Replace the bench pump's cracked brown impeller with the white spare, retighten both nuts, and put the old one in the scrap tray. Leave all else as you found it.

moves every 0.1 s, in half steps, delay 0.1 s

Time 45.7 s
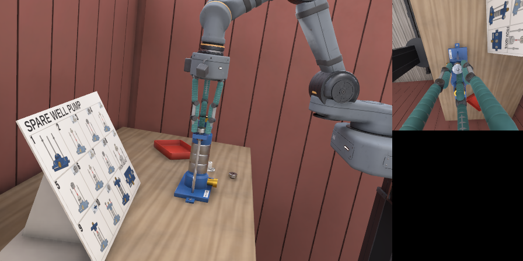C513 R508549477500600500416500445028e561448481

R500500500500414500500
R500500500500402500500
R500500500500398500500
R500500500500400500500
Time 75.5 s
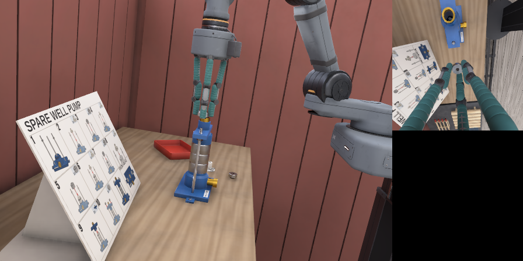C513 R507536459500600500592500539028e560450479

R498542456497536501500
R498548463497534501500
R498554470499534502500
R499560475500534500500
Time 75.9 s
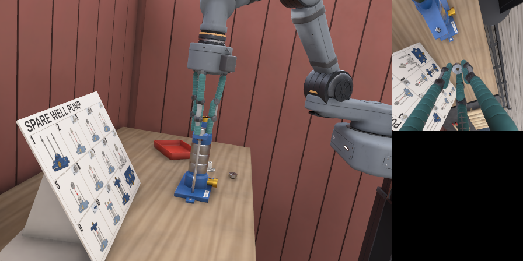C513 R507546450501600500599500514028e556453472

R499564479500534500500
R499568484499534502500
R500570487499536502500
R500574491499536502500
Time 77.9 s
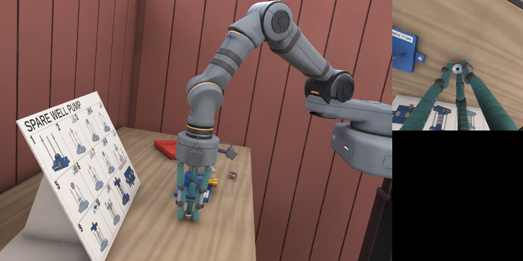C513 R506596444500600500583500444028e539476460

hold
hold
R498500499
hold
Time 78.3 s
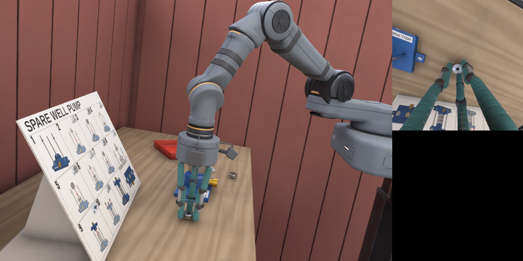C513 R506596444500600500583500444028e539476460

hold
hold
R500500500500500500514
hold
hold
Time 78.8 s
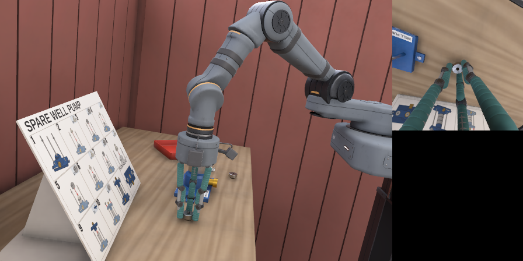C513 R506596444500600500583500444034e539476460

hold
hold
hold
R500488500500502500500
R500470500500504500500
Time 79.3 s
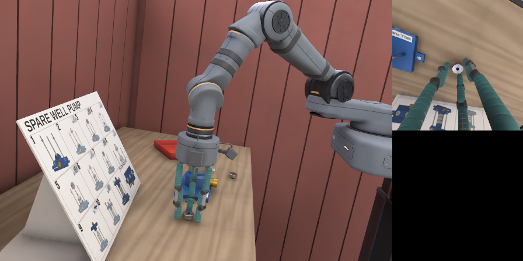C513 R506596444500600500582500443042e539475461

R502444501500506500500
R502422501501508498500
R502406501501508498500
R500398500500510500500
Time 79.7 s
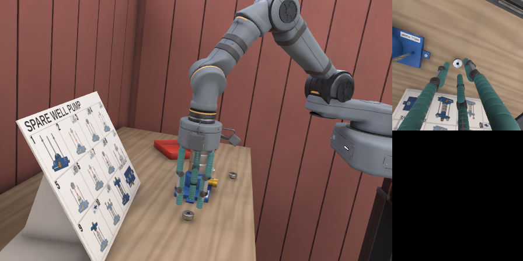C513 R506582444500600500580500439042e545465464

R500394500500510500500
R500394500501510498500
R499394502501510498500
R501394507501512498500
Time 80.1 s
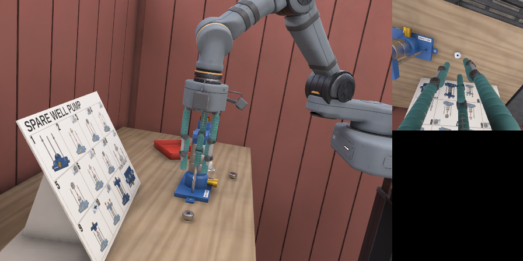C513 R506559444499600499575500433042e554455468

R503400524501512498500
R505410543501514498510
R505436570501514498500
R506464593501512498500
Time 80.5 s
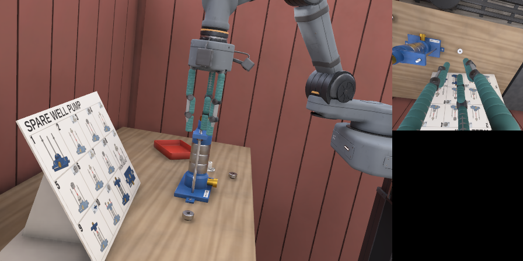C513 R507538451499600499568500427047e561449475

R509484606501512498500
R509496606501512498500
R509500606501510498500
R507504605500510500500
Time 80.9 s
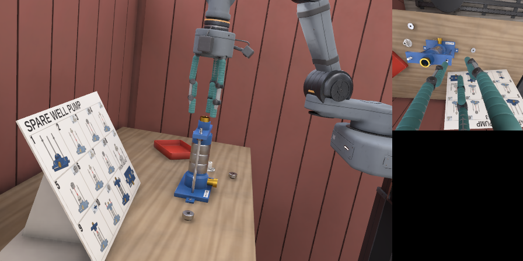C513 R509534474500600499561499421052e565446488

R507520596502510501500
R507538578503508499500
R505550543
R501550512
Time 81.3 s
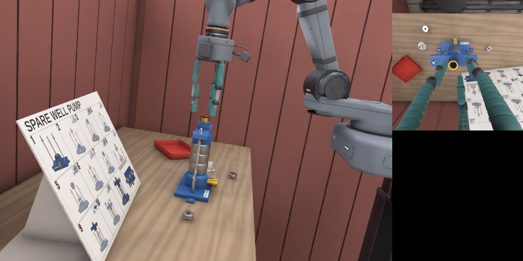C513 R511540493500600500556500417052e565446496

R501542498
R501528498
R501512498
R500504500
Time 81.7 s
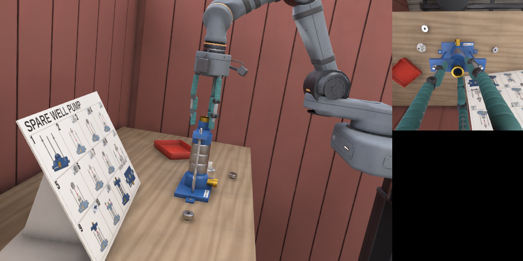C513 R511548493500600500556500417052e563447496

hold
R500500500500500500468
hold
hold
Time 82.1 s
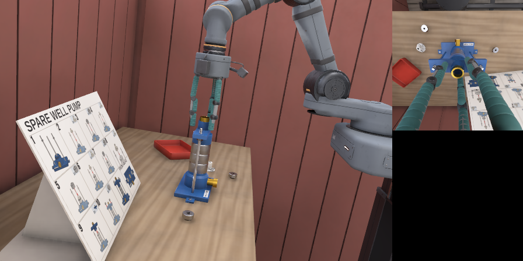C513 R511549493500600500556500417049e563447496

hold
hold
hold
hold
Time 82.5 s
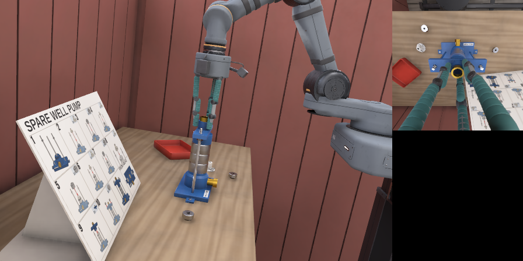C513 R511549493500600500556500417035e563447496

R500500500
hold
hold
R500482500
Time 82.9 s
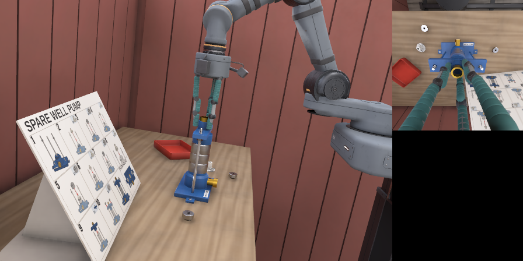C513 R511549493500600500556500417034e563447496

R500462500
R500442500
R502426496499500502500
R510424480
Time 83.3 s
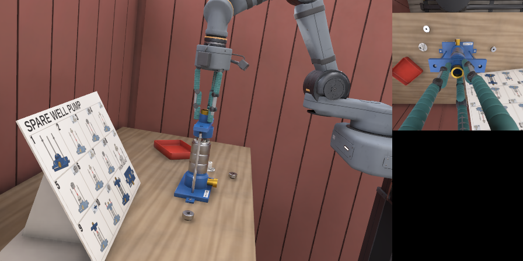C513 R511539493500600500556500417034e567445496

R522436462
R534462437
R544490417
R547512412
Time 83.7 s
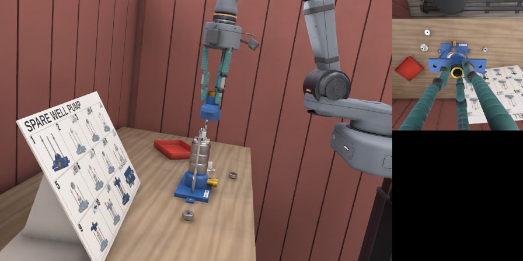C513 R516528483499600500556500417034e575442491

R548524415
R544538422
R541552429
R534568439
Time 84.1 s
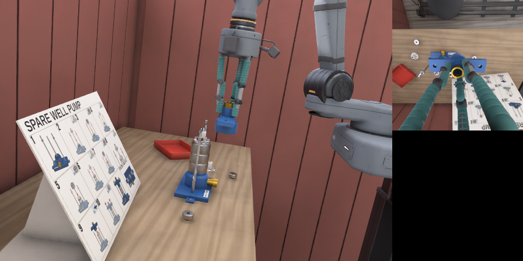C513 R526535464499600500556501417034e579441483

R527578451
R520588465
R514592476
R509596487
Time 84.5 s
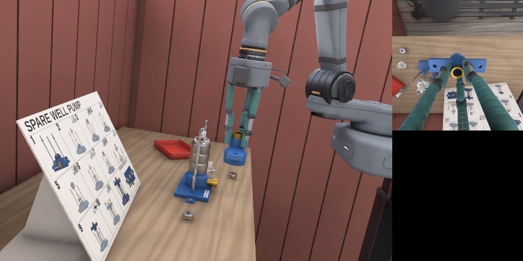C513 R532557454500600500556500417034e572444474

R504594493
R501586498
R499576502
R498552504
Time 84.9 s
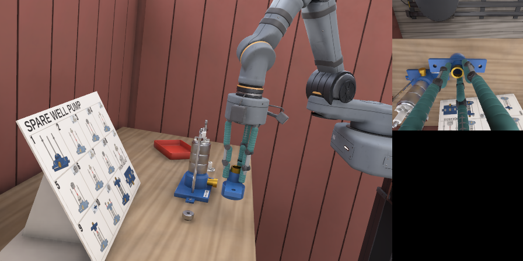C513 R533575452500600500556500417034e559452467

R501532503
R502514501
hold
hold
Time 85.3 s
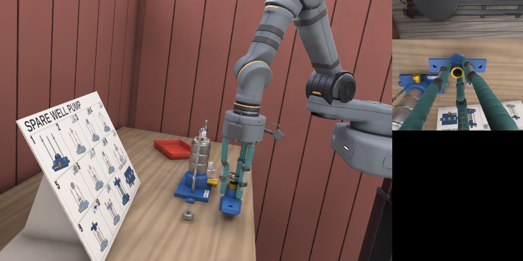C513 R533581453500600500556500417034e556454465

R499512502
R499526502
R500524500
R500512500
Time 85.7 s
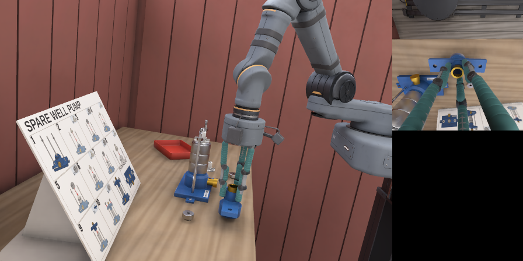C513 R533585453500600500556500417034e553457464

R500502500
hold
hold
R500500500501502498516
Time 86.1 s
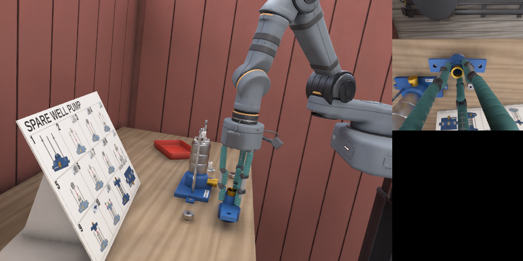C513 R533586453500600500556500417034e553458464

hold
R500500500500500500500
hold
hold
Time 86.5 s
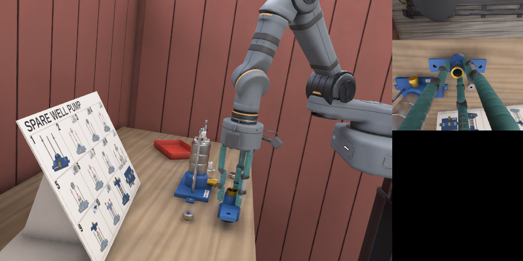C513 R533586453500600500555500417049e553458464

hold
hold
hold
R500486500
R500468500500502500500
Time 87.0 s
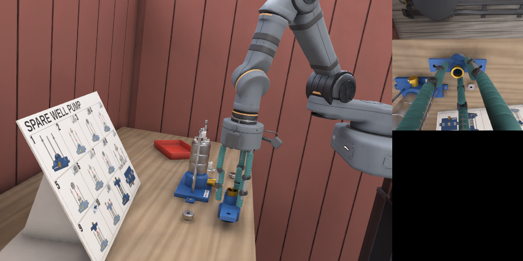C513 R532585453500600500555500417050e554457464

R502442501500504500500
R501420503500506500500
R496408507500506500500
R491400513500508500500
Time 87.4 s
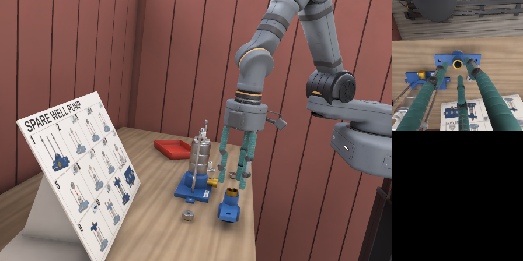C513 R532566454499600499552500414050e565448470

R486400527501508498500
R481404537501510498485
R472416551501510498500
R463428564501510498500
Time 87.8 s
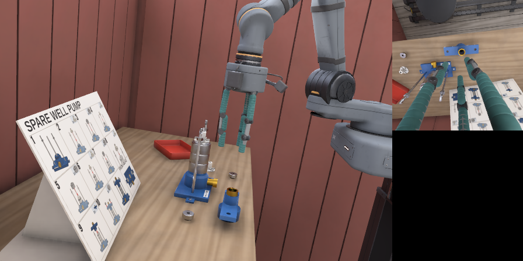C513 R527546463500600499545500411043e575443481

R456448578501510498500
R450468589500508500500
R448486593502508501500
R449500591502508501500
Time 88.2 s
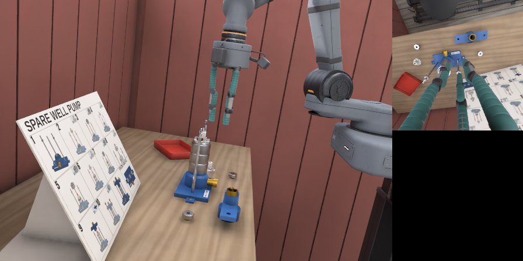C513 R518539480500600499540500408035e572443490

R456524578500506500500
R466548563500504500500
R482558536502502501500
R495556509
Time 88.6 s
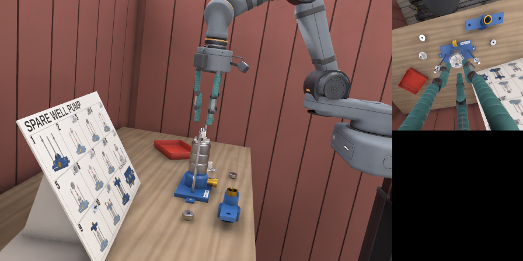C513 R511548494501600499537499407035e563447496

R501544498
R501530498
R500516500
hold
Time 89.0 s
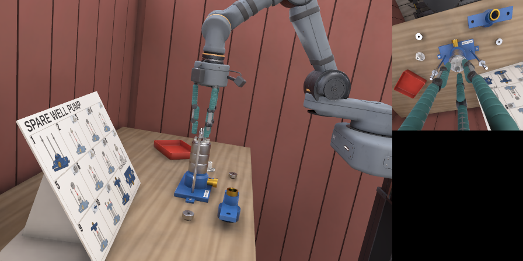C513 R511555494500600500537500407035e560449496

hold
R501498498500500500478
hold
hold
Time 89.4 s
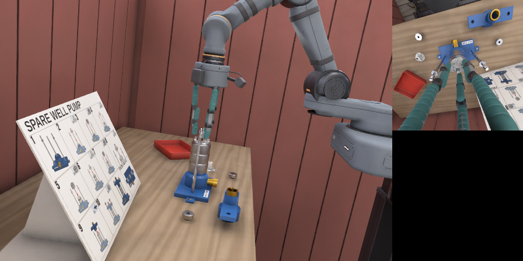C513 R511555493500600500537500407030e560449495

hold
hold
hold
hold
